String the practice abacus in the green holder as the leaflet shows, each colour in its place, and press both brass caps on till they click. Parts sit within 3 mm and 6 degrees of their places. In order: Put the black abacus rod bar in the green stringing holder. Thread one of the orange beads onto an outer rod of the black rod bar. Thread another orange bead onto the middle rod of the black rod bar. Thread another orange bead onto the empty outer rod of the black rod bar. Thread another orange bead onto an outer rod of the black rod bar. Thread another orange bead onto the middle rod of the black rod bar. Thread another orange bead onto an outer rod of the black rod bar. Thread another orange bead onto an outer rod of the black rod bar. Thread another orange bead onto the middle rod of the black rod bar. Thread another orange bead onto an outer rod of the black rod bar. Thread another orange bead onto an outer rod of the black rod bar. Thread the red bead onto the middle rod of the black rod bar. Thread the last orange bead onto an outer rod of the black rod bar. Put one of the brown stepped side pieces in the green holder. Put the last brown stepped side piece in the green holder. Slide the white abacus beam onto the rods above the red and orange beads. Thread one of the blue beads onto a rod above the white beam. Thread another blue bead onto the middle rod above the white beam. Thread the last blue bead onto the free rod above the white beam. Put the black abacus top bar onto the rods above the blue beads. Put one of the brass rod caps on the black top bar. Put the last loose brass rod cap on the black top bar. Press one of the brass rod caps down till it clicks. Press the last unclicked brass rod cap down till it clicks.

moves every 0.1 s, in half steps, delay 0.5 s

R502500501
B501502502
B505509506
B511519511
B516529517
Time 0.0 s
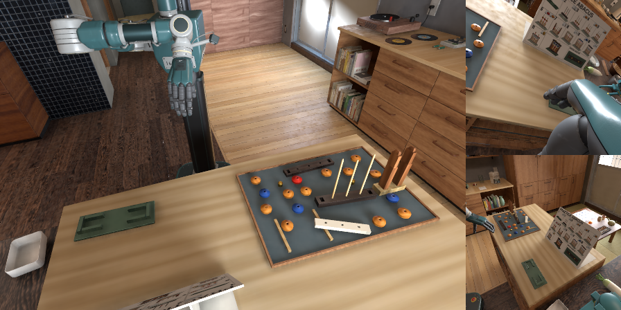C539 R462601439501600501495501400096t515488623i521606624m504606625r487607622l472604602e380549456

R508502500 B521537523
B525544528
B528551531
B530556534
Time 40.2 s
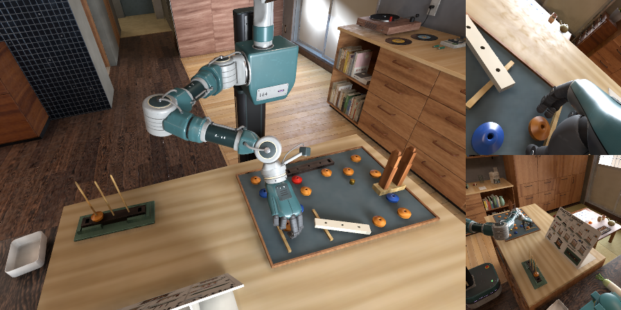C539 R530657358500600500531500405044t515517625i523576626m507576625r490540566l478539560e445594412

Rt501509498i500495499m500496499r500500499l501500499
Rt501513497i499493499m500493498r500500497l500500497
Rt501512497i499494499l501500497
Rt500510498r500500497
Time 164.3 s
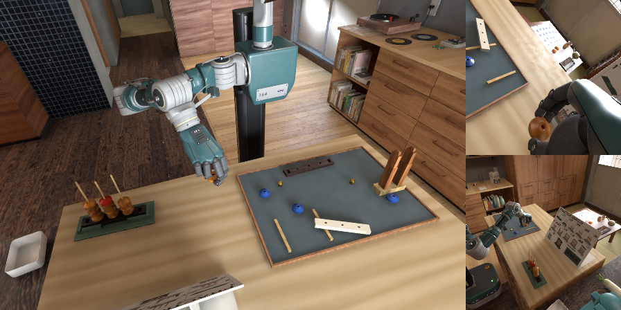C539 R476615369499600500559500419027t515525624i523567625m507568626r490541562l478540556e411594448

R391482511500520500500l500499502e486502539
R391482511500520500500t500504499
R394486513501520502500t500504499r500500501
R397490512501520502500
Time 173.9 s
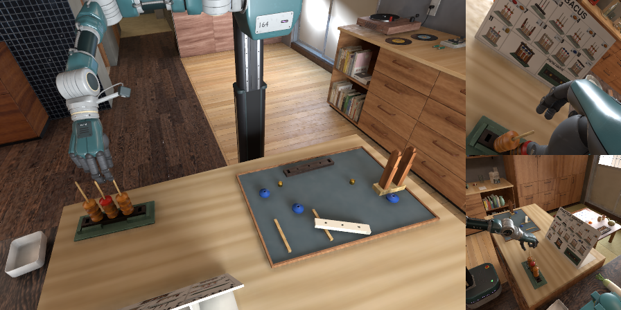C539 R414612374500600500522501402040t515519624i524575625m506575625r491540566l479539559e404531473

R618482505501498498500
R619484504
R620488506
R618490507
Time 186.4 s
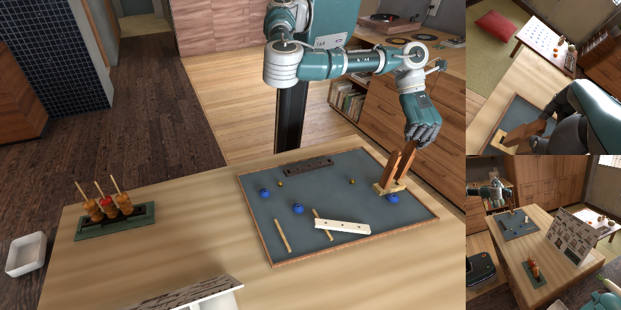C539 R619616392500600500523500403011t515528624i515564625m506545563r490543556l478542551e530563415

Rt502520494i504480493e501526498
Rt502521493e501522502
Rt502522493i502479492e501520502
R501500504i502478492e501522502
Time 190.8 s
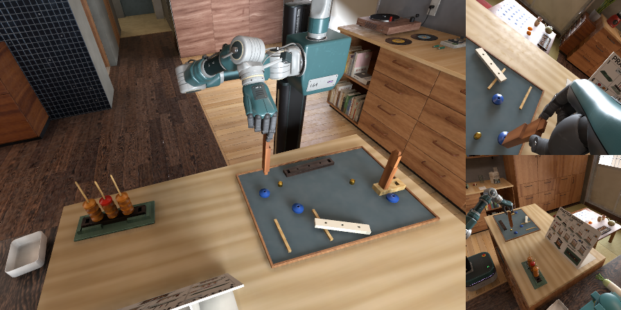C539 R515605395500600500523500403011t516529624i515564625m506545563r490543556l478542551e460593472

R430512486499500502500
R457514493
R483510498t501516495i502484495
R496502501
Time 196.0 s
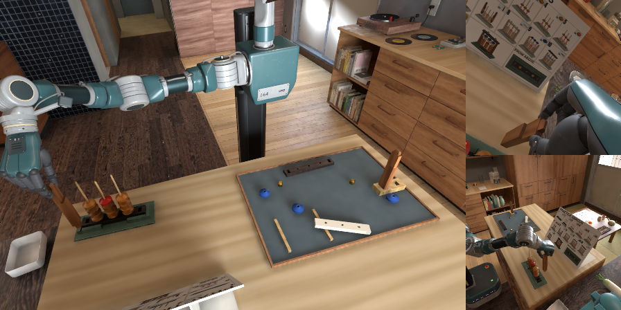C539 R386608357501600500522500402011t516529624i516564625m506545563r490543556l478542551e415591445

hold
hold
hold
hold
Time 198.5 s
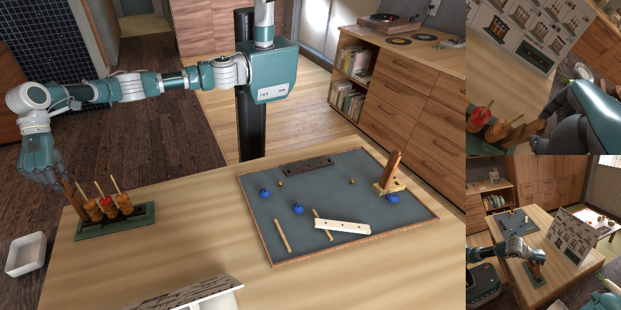C539 R384616368501600500522500402011t516529624i516564625m506545563r490543556l478542551e408593461

R503510503
R503510503
R503506503
hold
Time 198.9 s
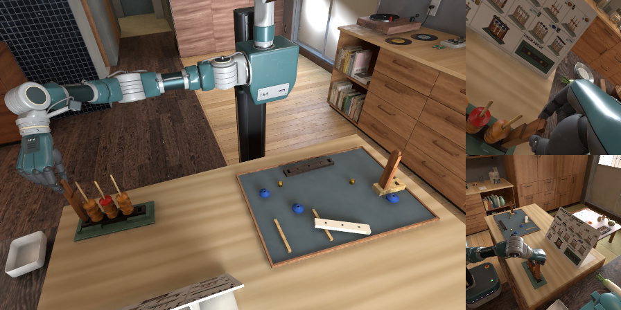C539 R384616367501600500522500402011t516529624i516564625m506545563r490543556l478542551e408593461

hold
Rt502517495i502482494
hold
R501494502
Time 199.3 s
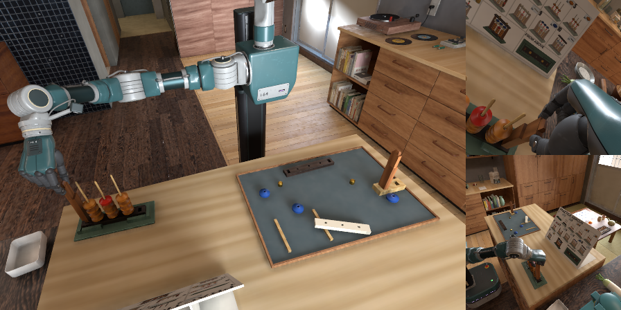C539 R384618367501600500522500402011t516529624i516564625m506545563r490543556l478542551e407593462

R501486502
R502486501
Rt502516495i503483494
hold
hold
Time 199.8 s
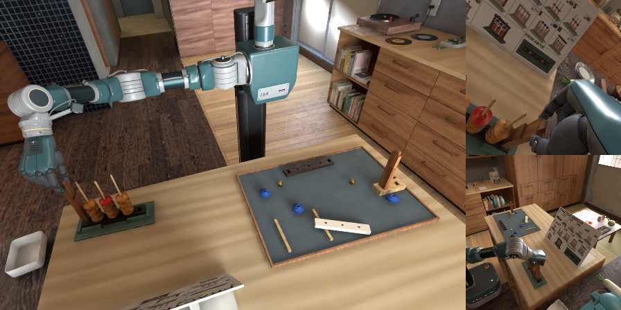C539 R384618368501600500522500402010t516529624i515564625m506545563r490543556l478542551e407593462

R501502504
R501508504t501518495i503483494
R501512504
R501510504
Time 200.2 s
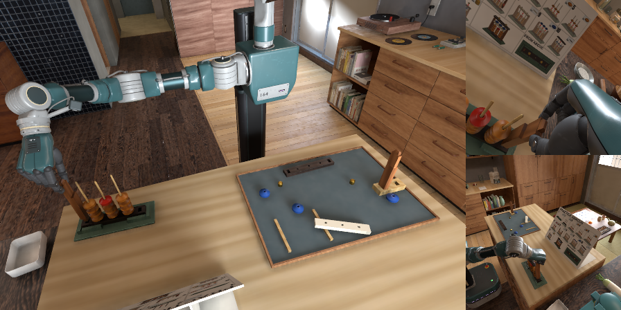C539 R384616367501600500522500402011t516529624i515564625m506545563r490543556l478542551e408593461

R501506504
hold
Rt501519494i502482494
hold
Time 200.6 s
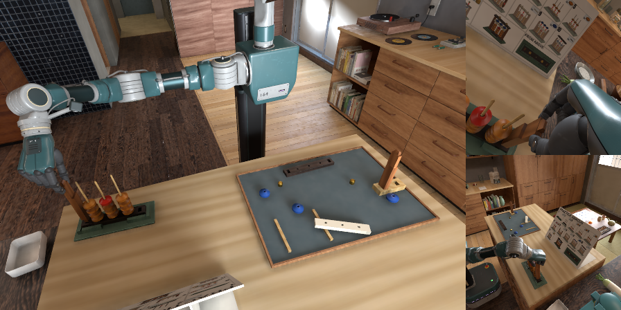C539 R384618367501600501522500402011t516529624i516564625m506545563r490543556l478542551e408593461

R502506501
R502512501
R502518501
R501520502
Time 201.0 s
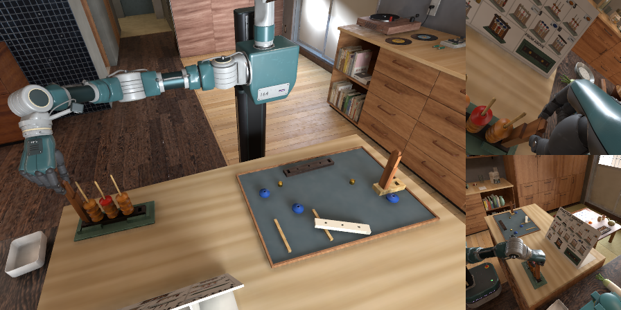C539 R384618368501600500522500402011t516529624i516564625m506545563r490543556l478542551e407593462

R501516502
R501510504t502517495
R503506503
Rt502514496i503485495
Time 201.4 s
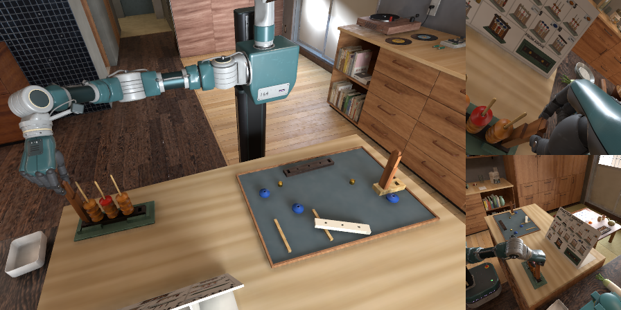C539 R384619368501600500522500402010t515529624i515564625m506545563r490543556l478542551e407593462

Rt501513496i502487495
R501500502t501511497i502489497
R499496502t501510497
R498490501t502511497i502489497
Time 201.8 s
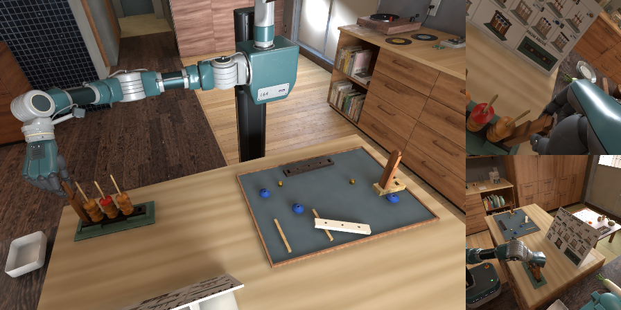C539 R384622368501600500522500402008t515531623i515562625m506545562r490543556l478542551e407593463

Rt501512497i501488496
Rt501510497i501490497
R501496504t500509498i501491498
R501496504t501507498i501493498
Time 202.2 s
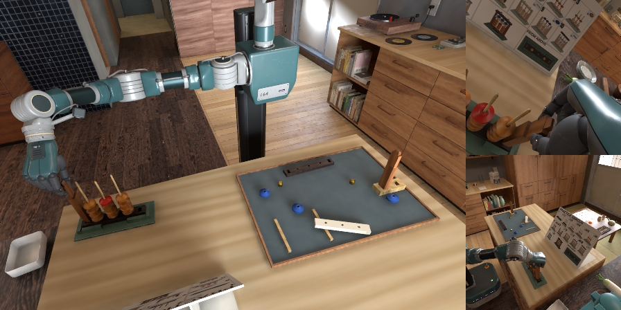C539 R384622368501600500522500402006t515532623i516561624m506545562r490543556l478542551e407593463

Rt501504499i501495499
R502500501t500503500i500496499m500500501r500499501l500499501
R504504499t500502500i500497499m500500503r500499502l501499502
R502508499t500502500i500498500m500499504r500498503l501499503
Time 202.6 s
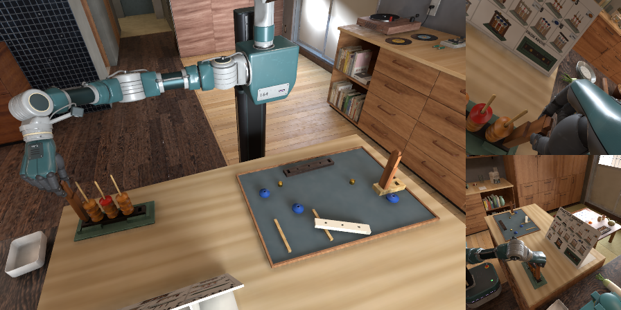C539 R384621367501600501522500402006t516532624i516561625m506545562r490543556l478542551e407593462

R502510501t500502500i500499500m500499505r500499504l501499503
Rt500501500m500500504r500499504l500499503
Ri500498499m500500504l500499503
Rm500500503r500499503
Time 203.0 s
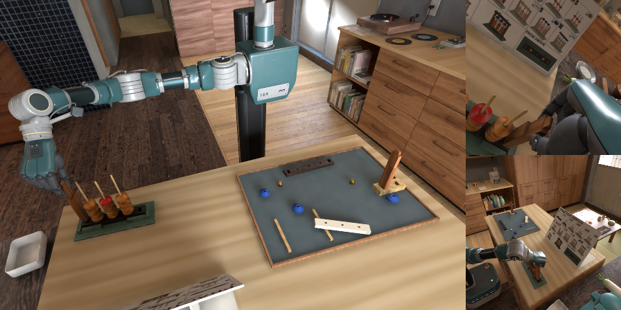C539 R383621367501600500522500402009t516530624i515562625m506545563r490543556l478542551e407593462

Rm500500503l501500502
Rt500501499
Ri500498500r500500501l500500501
R502500501t500503499i501497499
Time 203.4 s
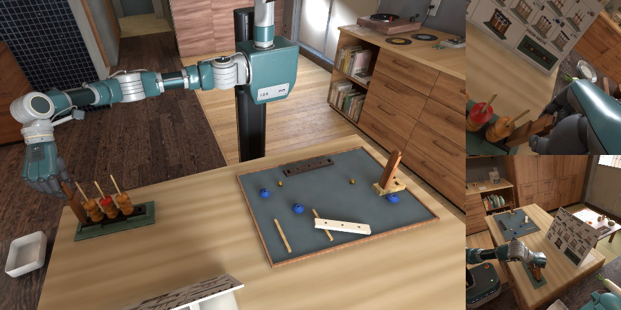C539 R384622367501600500522500402010t516528625i515564626m507544568r490541561l479540555e407593462

Rt500508498i501493498m500500499r500500499
R502500501t501512497i502489497m500500497r500500497l500500498
Rt501516496i502486496
Rt501518495i502483495m500500497r500500497l501501498
Rm500500497r500500497l501501498
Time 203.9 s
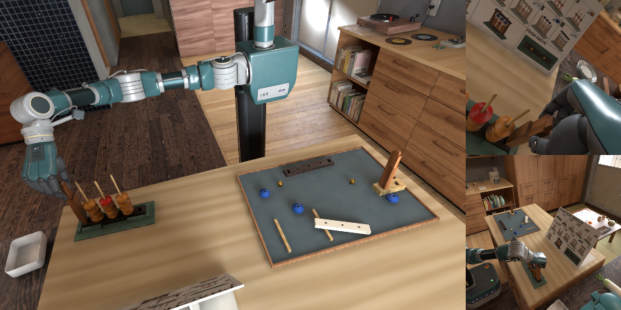C539 R384623367501600501522500402012t515527625i515565625m507544571r490540563l479540557e407593462

R502496501t501517495m500500497l501501498
R502492501t501515496i502485496m500500497r500501497l500500498
R501490504499500498500t501513496i502487496m500500497l500500498
R502494506500500494500t501511497i502489497m500501498l500500498
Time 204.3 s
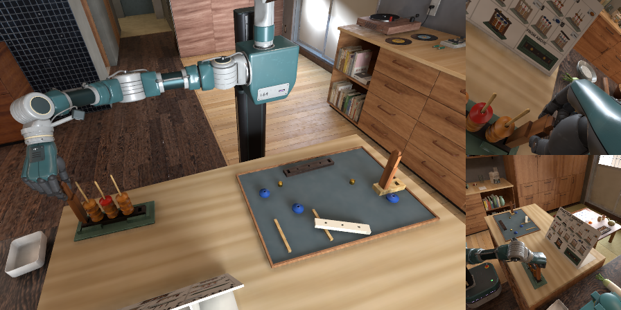C539 R384623367501600500522500402010t515528624i515564625m507544569r490540561l478540556e407593462

R504496505500500494500t501509498i502491498m500501498r499501499l500501498
R503498503t501508498i501492498
Ri501493498m499500500r499501500
Rt501507499m500500501l500500501
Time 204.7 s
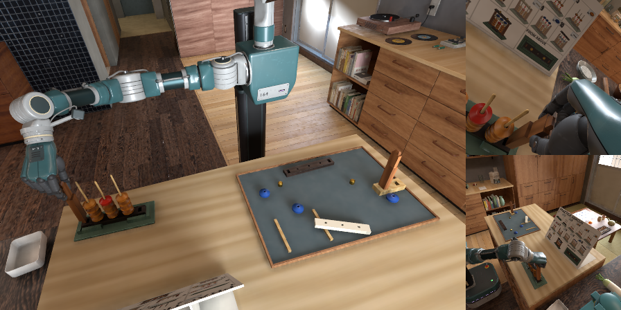C539 R384622367501600501522500402010t515528624i515564626m507544565r490541558l479541553e407593462

R503498503t501506499i501494498m500500502r500500501
Rt501507498i501493498m500500502
R504498501t501509498i501492498
Rt500511497i501490497
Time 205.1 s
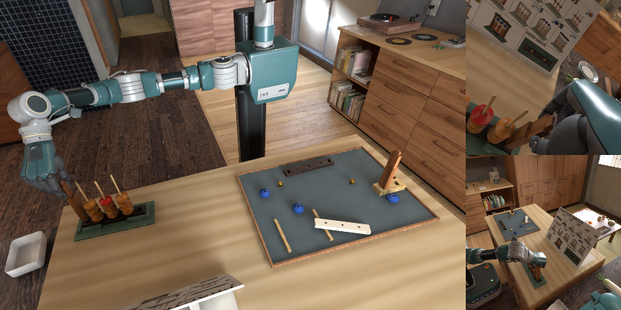C539 R384622367505600501522500402012t515528624i515564626m507545563r490542557l478542551e408593461

Rt501514496i502486496m500500499r500501499l501500499
hold
Rt501515496m500500498
Ri502486496r500501499l500500499
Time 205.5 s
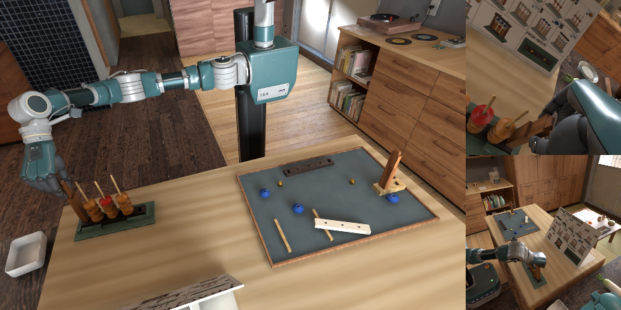C539 R384622367504600501522500402012t516528624i515564625m507545565r490542558l478542552e408593461

hold
R501498504
R502498506t501513497m500501500
hold
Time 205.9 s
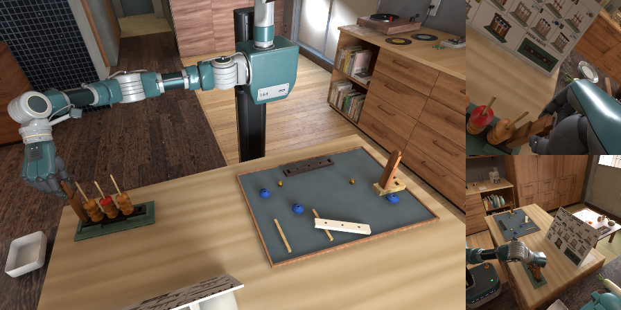C539 R384622367504600501522500402011t515529624i515564625m506545564r490543557l478542552e408593461

Rt501512497i501487496
Rt501512497i501488497
Rt501511497i501489497
Rt501510498i501490498
Rt501508498i501491498
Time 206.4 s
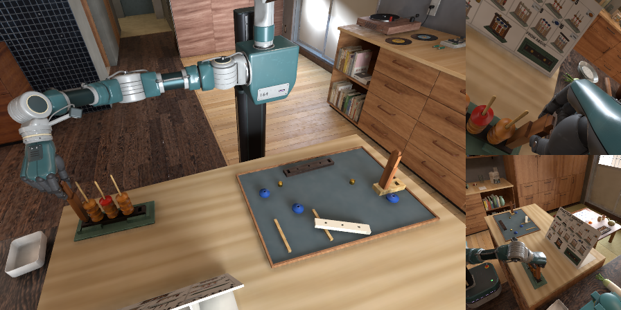C539 R384622367504600501522500402011t515529624i515564625m506545563r490543556l478542551e408593461

R501500504i501492498
R501502504t501506499i501493498m500499501r500499501l501500501
R501506504t500505499i501495498m500499503r500499502l501499502
R503506503t500504499i501495499m500499504r500499503l501499503
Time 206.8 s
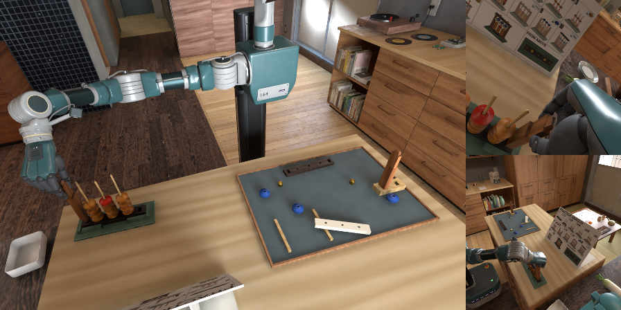C539 R384622367504600501522500402012t515528624i515564625m506545563r490543556l478542551e407593462

R503504503t500505499r500499503
Rt501509498i501491498
Rt501511497i502488497m500500499r500500499l500501499
Rt501510497i501490497m500501498r500501497
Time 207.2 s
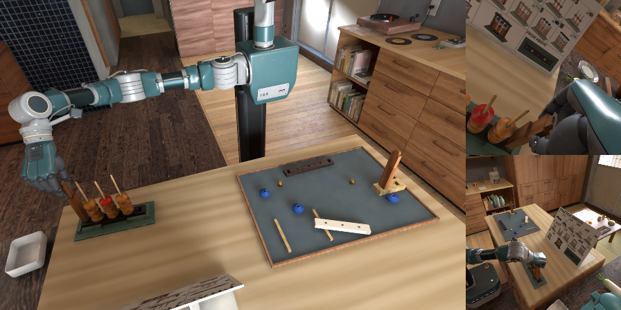C539 R384622367504600501522500402012t515528624i515565626m506545563r490543556l478542551e407593462

Rt500509498i501491498l500501498
R503502503t501508498i501492498
R503508503i501491498
R503512503i501491498
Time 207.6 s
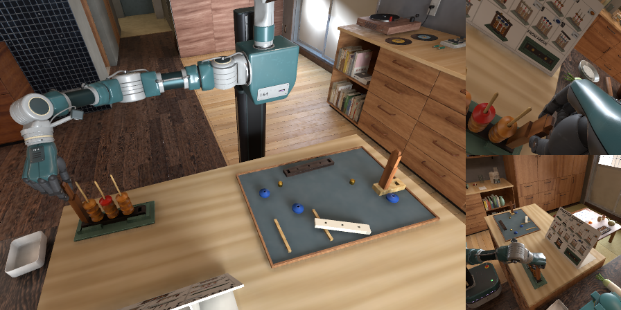C539 R384623367505600501522500402012t515528625i515565626m507544567r490542560l479540554e407593462

R503512503i501492498
R503510503
Rt500507499i501493498r500500501l500499501
Rm500499501
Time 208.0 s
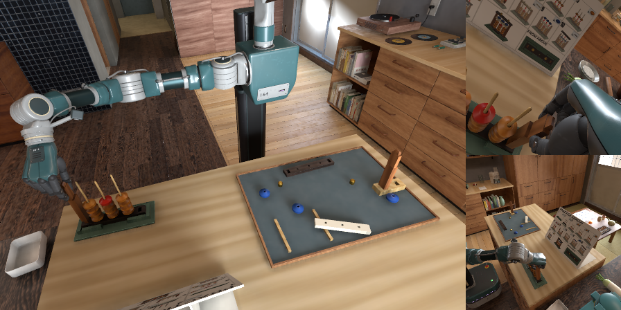C539 R384624367504600501522500402012t515528624i515565626m507545565r490543557l478542552e407593463

Rt500506499r500499502l501499502
Ri501494499m500499502
Rt500503499i500497499m500500501r499500500l500500501
Rt500501500i500499500m500501499r500501499l499500499
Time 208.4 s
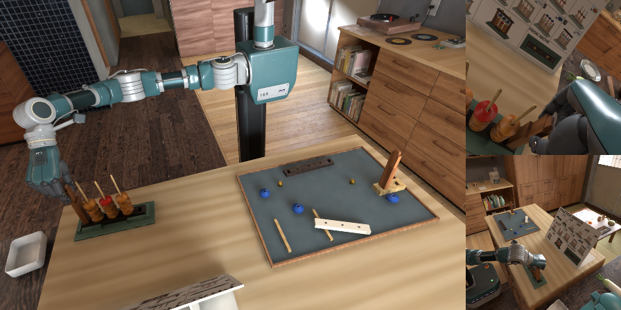C539 R384626367504600501522500402012t515528624i515564626m507545565r490543557l478542552e407593464

R502498501t500499500i500501500
Rt500498500i500502500
Rt500498500i500502500
Rt500497500i500503500
Rt500493500i500508500m500500502r500499503l501500502
Rt500493500i500508500m500501504r500498504
Rm500499507r500500504l501499505
